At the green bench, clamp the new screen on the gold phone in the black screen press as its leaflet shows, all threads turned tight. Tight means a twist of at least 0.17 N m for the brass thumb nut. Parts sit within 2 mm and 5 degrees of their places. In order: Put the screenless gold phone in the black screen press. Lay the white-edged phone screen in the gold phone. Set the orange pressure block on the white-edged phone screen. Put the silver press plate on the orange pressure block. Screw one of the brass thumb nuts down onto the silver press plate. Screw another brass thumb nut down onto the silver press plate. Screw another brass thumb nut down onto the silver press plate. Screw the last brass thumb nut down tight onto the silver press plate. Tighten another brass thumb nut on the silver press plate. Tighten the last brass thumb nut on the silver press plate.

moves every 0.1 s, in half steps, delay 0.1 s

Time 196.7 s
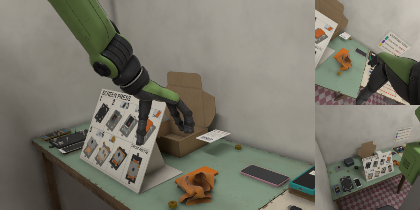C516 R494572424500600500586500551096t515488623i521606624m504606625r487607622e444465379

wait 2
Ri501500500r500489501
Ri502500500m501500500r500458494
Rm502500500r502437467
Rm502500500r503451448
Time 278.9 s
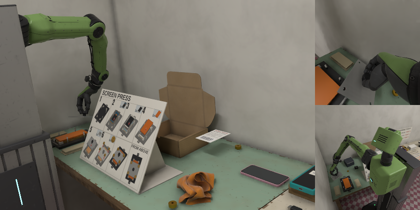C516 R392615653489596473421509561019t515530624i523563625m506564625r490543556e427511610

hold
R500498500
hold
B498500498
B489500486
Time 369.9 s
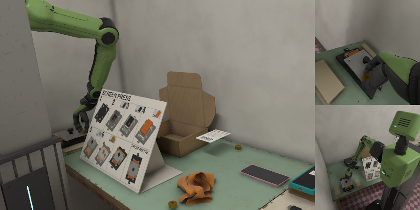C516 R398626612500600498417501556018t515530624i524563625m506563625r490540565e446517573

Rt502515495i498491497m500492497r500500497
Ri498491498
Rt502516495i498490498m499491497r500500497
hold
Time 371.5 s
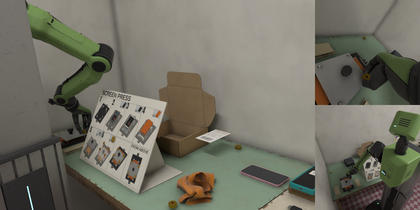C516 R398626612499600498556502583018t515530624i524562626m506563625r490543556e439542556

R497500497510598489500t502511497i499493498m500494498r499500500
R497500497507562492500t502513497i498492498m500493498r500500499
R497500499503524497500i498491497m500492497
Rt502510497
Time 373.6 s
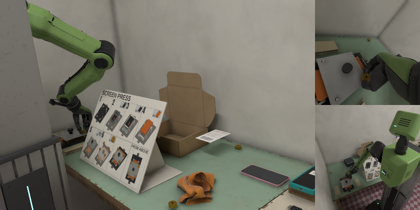C516 R398627612500600495527505596026t515526624i524567625m507568625r490540566e444534559

R498500501493376503500t500503500i500496500m500496500
R500502500500378509500t500504500m500495500
R501498497508390514500
R500500500502464505500m500499499
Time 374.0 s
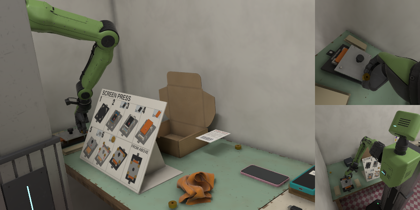C516 R398627612505600492444509582022t516528624i524564626m507565625r490540566e447518571

R498498501495552494500t500512497i499494498m500496498r500500498
R498498501493608490500t501519494i498491497m499492497r500500497
R500496500501622493500t503517494m499493497r500500497
R500496500508624499500t503517495i499491497m499492497r500500497
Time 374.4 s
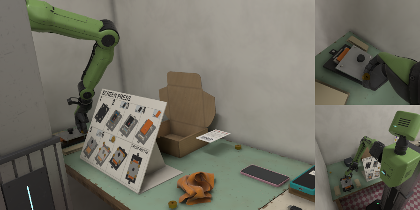C516 R398627612505599491457510589018t514530624i524563625m506563625r490540564e447520570

R499498498511624500500t502515496i499491498m500493498r500500497
R499498498513624499500t502514496i499492498m500494498r500500497
R497498499514624496500t502513496i499493498m500495498r500501497
R497498499514624492500t502510497i499494498m500496498r500501497
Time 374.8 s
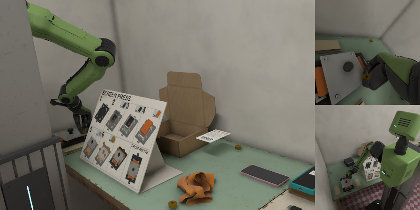C516 R398627612499600496542504591018t515530624i524563625m506563625r490540560e442538557

R496498500513616490500t501508498i499495499m500497499
R498498501504544494500t501503499i499498499m500498499r500499500
R501498502495452502500t500499500i499500500m500499500r500499502
R505496502488392508500t500497500i500501499m500500499
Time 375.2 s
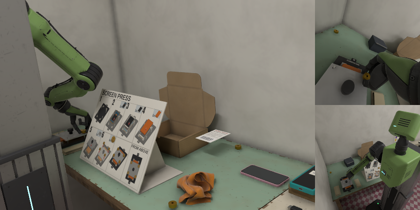C516 R398627612503600503590496544018t514531623i524564626m506565626r490541557e427555555

R504498500488376508500t500497500i500503500m500502499
R501500502486376504500m500502500
R496500502487376501500t500499500
R496500502489374500500i500501500m500501500r500500503
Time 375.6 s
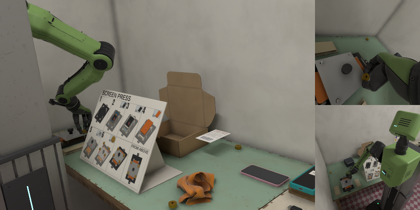C516 R398626612500600495531504595024t515527624i524566625m506566625r490540559e443535559

R498500501490374502500t500501501i500497500m501498500r500500507
R500502500499376507500t500503501i500496500m501496500
R504502498508382514500t500504500m500497500
R503502501506448508500t501507498i499497499m500497499r500501500
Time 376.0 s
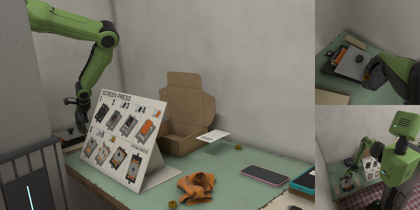C516 R398627612505600492447509584022t515528625i524564626m507565625r490540565e447519571

R501498502496538495500t501515495i499494497m499494497r500500497
R498496501493600490500t501516495i499492497m500493497
R498496501499620492500t501513496i499494498m500495498r500500497
R500496500507624497500t502515496i499493498m500494498r500500497
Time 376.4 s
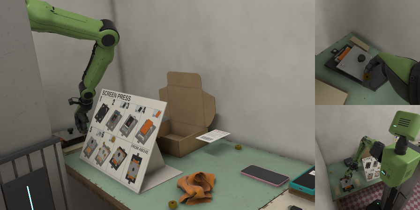C516 R398627612504599491463510592018t514530624i524563625m506563624r490540563e447522567

R501496497511624500500r500500497
R499498498513624499500m500493498r500500497
R499498498514624496500t503513496r500501497
R497496499512622492500t502512497m500494498r500501497
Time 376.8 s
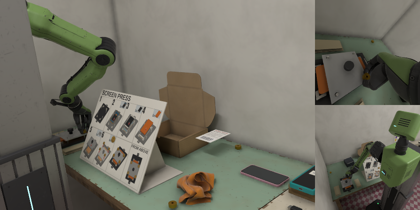C516 R398627612499600496538504592017t514531624i524563625m506563625r490540560e443537558

R497498499513622490500t503510498i499494499m499495498
R495498498510592489500t503508498i499495499r500501498
R497498499506546493500t503507498m500496498
Rt502504499i498495499r500501499
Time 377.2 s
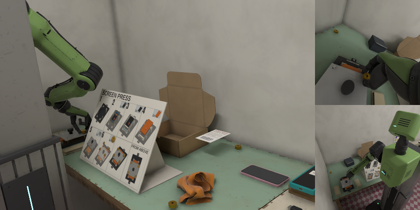C516 R398627612504600504593495537017t514532624i525564626m506565626r490542557e425556555

Rt502502499m500496498r500501500
Rm500495498r500500501
R503498501496468502500t501502500i500497499m500498499
R503498503490422507500t500501500i501500500m500501500r500499500
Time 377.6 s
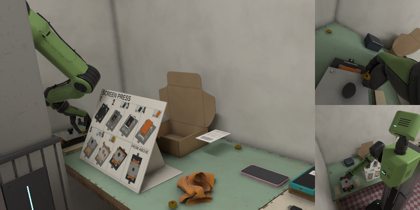C516 R398627612505600505595494531019t515531624i524564626m506565625r490543556e424557556

R503498503486388508500t499499500i501502500m500502500r500500499
R503498503488376508500t499498500i500504500m500503500
R503500501487374506500
R500502500487374501500
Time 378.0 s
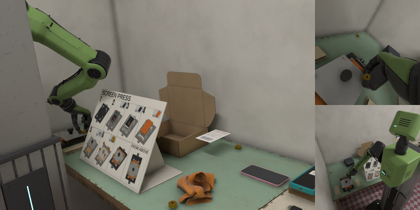C516 R398626612500600497545503589024t515528624i524567626m506567625r490542556e443537558

R500502500489374500500
R501500502490376502500t501501500i499497500m500499500r500499502
R501500502498378505500t501502500r500498510
R502500499508378512500t501510498i499494499m500496499r500498508
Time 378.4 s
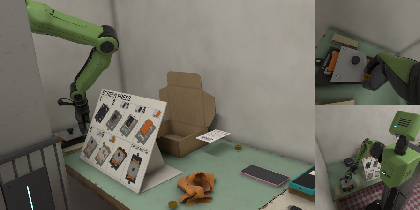C516 R398627612504600491471510595025t514528624i524567626m506568625r490542556e447522568

R502500499507430510500t502519494i499491497m500492497r500500503
R503500503498520496500t502525491i499489496m499489496r500500497
R500498504492590488500t500519493i499493497m499493497
R501498506499618492500t500517495i499494498r500500497
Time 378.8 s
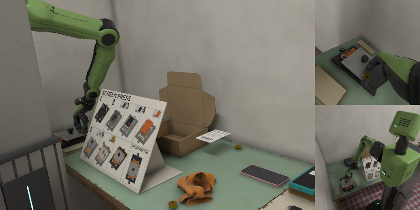C516 R398627612503600494433507574017t517532624i523562625m506564624r490541562e447518571

R503498503505626498500r500501497
R504498500511626500500t499517495
R504500500513624499500t499516495m500494498r500501497
R502500499513624494500t499513495i499495498
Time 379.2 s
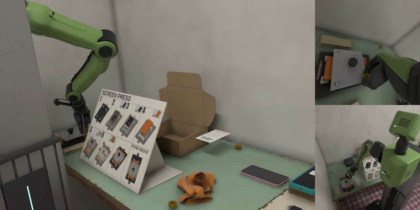C516 R398627612500600493512507599017t517532624i524562625m506564624r490541558e445530561

R502498499512624492500t499512496i499495499m500495499r500501498
R502498499513624490500t499511497i499496499r500501499
R501498497509578491500t500506499i499497500m500496499
R504498498497486499500t501500500i500499499m500499499r500499501
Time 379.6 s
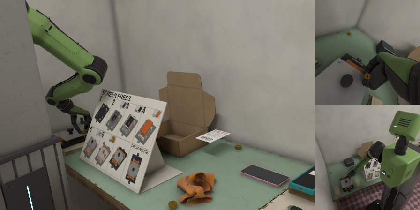C516 R397627612501600503584498553017t516532624i524563625m506565625r490542556e430552555

R508498499489412505500t501498500i500500499m500500499r500499501
R508498499487380506500t500497500i500502499m500501499
R504500500487374506500i500502500
R501500502486372504500m500499500
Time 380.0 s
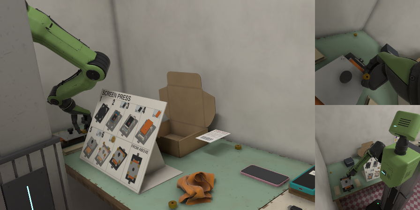C516 R398627612500600498560501580022t518529624i524564624m506566625r490542557e438544556

R498500501487372501500m500499500
R497498499489372500500t499502499
R497500499495374504500t498500500i500498501m501497501r500499509
R499502498505376511500t498499500
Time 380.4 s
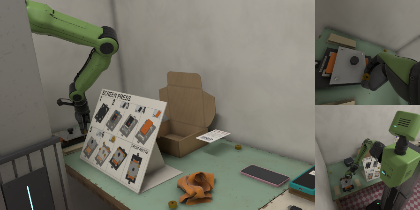C516 R398627612504600491476509597023t517528624i524565625m506566624r490542557e447523567

R503500497508412512500t499502500i500501500m500501500
R501498497500498500500t500511497i499498498m500498498r500500501
R497498499493576490500t501522494i499492497m499492496r500500497
R497496499496614491500t502523492i499490497m499490496
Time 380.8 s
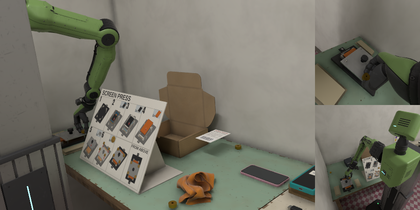C516 R398627612503600495431506572021t516529624i523564625m506564624r490541565e447518571

R499496498503624497500t504527490i499488497m499490496r500500497
R499496498508626499500t504524491i498489497r500500497
R499496498513624499500t504522492i498490497m500492497
R497498499512624497500t504520493i498491497m500493497r500500497
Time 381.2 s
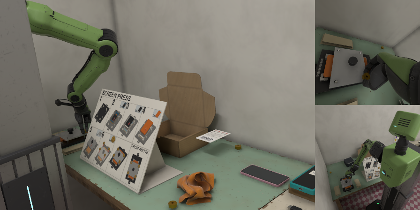C516 R398627612501600493508507599016t514531624i524563625m505562624r490541561e446529562

R497498499513624494500t503517495i499492498m501495498r500501497
R496498500514624492500t503514496i499494498m501496499
R496498500513608490500t503512497r500501498
R496498500507566492500t503510497i499495498m500496498r500501498
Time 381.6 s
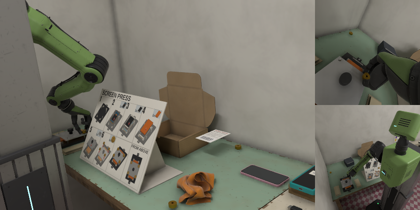C516 R398627612501600502582498557017t515531624i524564625m506563624r490541558e432551554

Rt503508498
Ri498493498m499494498r500501499
R501496502t503510497i498491497m499493497
R501496502498486501500t502507498i499494498m500495498
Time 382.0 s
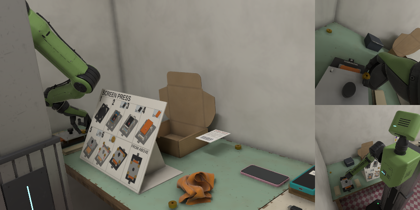C516 R398627612505600504595494531018t515532624i524565625m506564625r490543556e424557555

R503496503494442505500t500502500i500499500m501500500
R503498503489400509500t499499500i501501500m501502500r500499500
R503498503486378508500t499499500i501503500m500503500
R501500502487374506500m500502500
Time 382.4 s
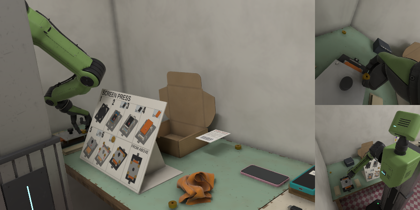C516 R398627612501600501578499563020t516530624i524565625m506565625r490543556e433550555

R501500502487374501500i500501500
R498500501487376501500t500502499
R498500501490376502500
R500502500494376505500t499500500i499496500m500496500r500498511
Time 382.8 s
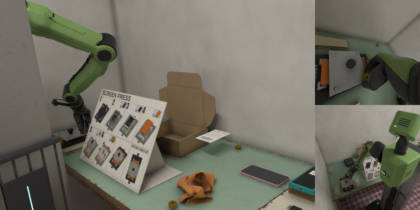C516 R398627612502600493501507600024t515528624i524567625m506567625r490542556e446528563

R502502499504376509500t499499500
R504500498509400511500i500501500m500501500
R500500500501482502500t501509498i499499499m500499499r500501501
R500498500492566493500t502520494i499494498m499494497r500500497
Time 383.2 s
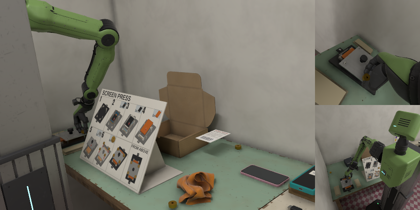C516 R398627612503600497425504566023t515527624i524565625m506565625r490540566e447518572

R497498499494612492500t503528490i498488496m499488495
R497496499502624495500t504528489i499488496r500500497
R497496499508628499500i498487496m500489496r500500497
R499496498511626500500t505525491i498489497m500490497r500500497
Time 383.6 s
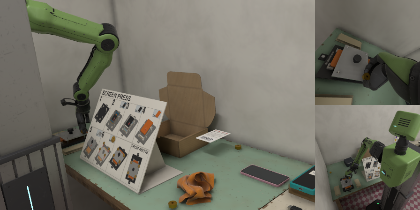C516 R398627612503600491481509598017t513531623i524563624m506562624r490540563e447524566

R497498499513626499500t505523492i498490497m500491497r500500497
R497498499513626494500t505520493i499491497m500492496r500501497
R497498499514626492500t504516495i499493498m500494497r500501497
R496498500513610490500t503510497i499496499m500496498r500500499
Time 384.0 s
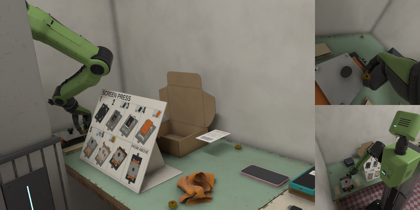C516 R398627612499600499563501577017t513532624i524563625m506563625r490541559e437545555

R498496501503528497500t501503500i499498500m500498500r500499501
R503498503493438503500t500499500i499500500m500499500
R505496502488388508500t500497500i500501499m500500499
R503498501487378506500t500498500i500503500m500502500
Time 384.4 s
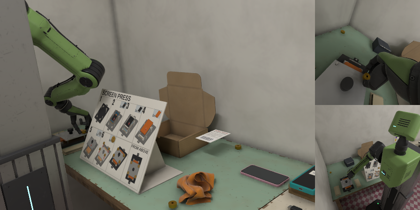C516 R398627612501600501580498561020t514530624i523564625m506564625r490540559e432551555

R499500503488376503500m500502500
R496500502487376501500i500501500
R498500501490376502500i500498500
R500500500493376503500t501500500i500497500m500497500r500500507
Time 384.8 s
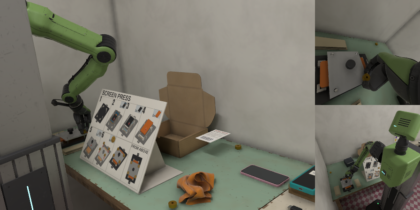C516 R398627612502600493505507600024t514527624i523567625m506566625r490540559e446529562

R502502499501378508500i500497500
R504500498510390513500t501505499i500500499m500499500
R503502501502466505500t502516496i499495499m500495498r500501499
R501498502494554492500t503525492i499491497m500491496r500500497
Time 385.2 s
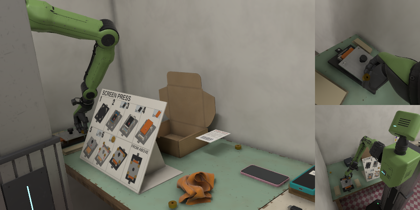C516 R398627612503600496428505569022t515528624i523564625m506564625r490540565e447518571

R496498502493608490500t502525491i499489497m500490496r500500497
R498498501499624494500r500500497
R500498500506628499500t503521493r500500497
R500498500511628500500t504519494i498493498m499492497
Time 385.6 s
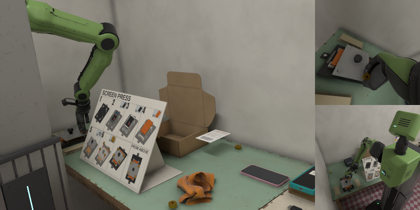C516 R398627612504600491476510597017t514531624i524562624m506563624r490540562e447523567

R499498498513626499500t504516495i498494498m499493497r500501497
R497498499514626496500t503514496i499495499m500495498
R497498499514626492500t503512497i499496499m500496499r500501498
R496498500515624489500t502511497r500501498
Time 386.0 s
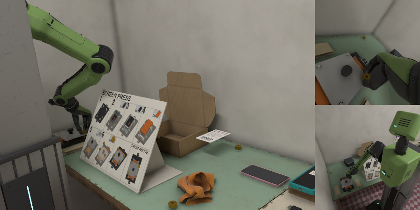C516 R398627612499600499560502580017t514531624i524563625m506563624r490541558e438544555

R495498498511586491500t503510497
R497498499504540494500t503509498r500501499
Rt503507498
Rt503508498i499493498m500494497
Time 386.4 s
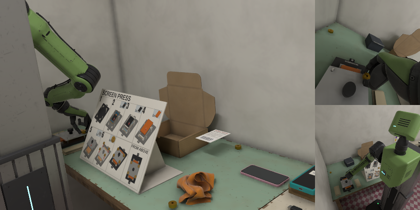C516 R398627612505600504594494532018t514532624i524565625m506564625r490542556e424557555

hold
hold
hold
R500496500t502510498m500494498
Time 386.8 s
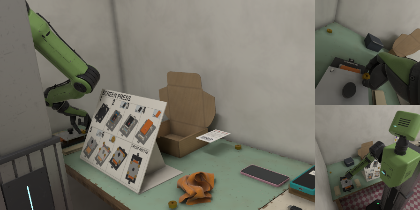C516 R398627612506600504595493532018t515532624i524564625m506564625r490543556e424557556

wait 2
Rt502509498m500495498
Rt502507498i499495499m500496498
R501496502499482503500t501504499i499497499m500497499
R503496503493438508500t500501500i500499500m500499500
R503498503489398509500t500499500i500501500m500501500
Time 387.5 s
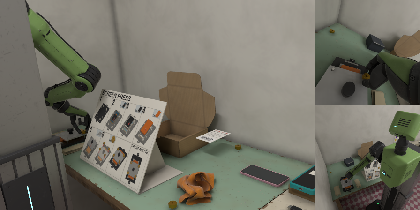C516 R398627612504600504591495540019t515531624i523564625m506564625r490543556e425556555

R503500501486378508500t500499500i500503500m500503500
R501500502487374506500t500499500i500503500m500503500
R500500500488376503500i500501500
R498500501487376501500t499500499
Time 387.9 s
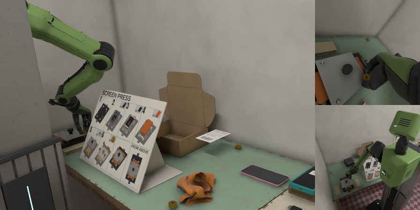C516 R398626612500600495531505595025t516528625i524567625m506567625r490543556e442538558

R498500501489376500500
R500500500495384502500t500501500i500498500m501498500r500498510
R500502500501406506500t500508499i500497500m501497499r500498509
R502502499504428509500t502518495i499493498m500492497r500499505
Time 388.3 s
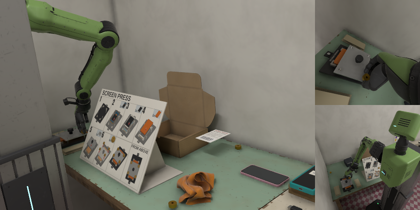C516 R398627612505600492450510586023t515528624i524566625m506566625r490541562e447520570

R504500498507438510500t503528490i498489496m499489495r500500497
R503498501508456507500t501524491r500500497
R500500504500500500500t499515495i499495498m500493497r500500497
R496502506495542494500t497514495r500500497
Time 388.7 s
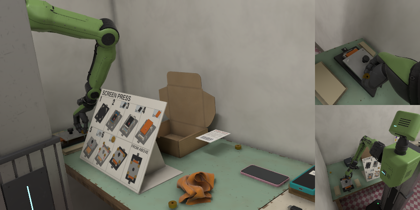C516 R398627612502600497422503563016t518533624i523563624m505564624r490541561e447517572

R496500506493560490500
R500498504494574492500m500494498r500501497
R502498504499596494500t499517494i500496499
R502498504505616498500
